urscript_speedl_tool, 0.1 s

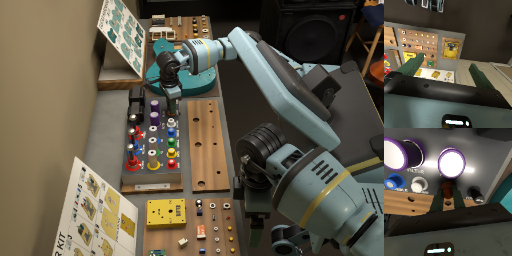R -101 1006 1224, 0 100 1, -41 -1 91, 22. L 112 721 511, 0 100 0, -5 0 -100, 110. Base. Camera 1081, -1 67 74, 100 2 0

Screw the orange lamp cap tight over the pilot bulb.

speedl(in_tool([0.000, 0.000, 0.000, 0.00, -0.01, 2.05]), a=5) # right
rq_move(219) # right
speedl(in_tool([0.000, 0.000, 0.000, 0.00, 0.00, 0.00]), a=5) # left
rq_move(0) # left
set_base([0.000, 0.000, 0.00])
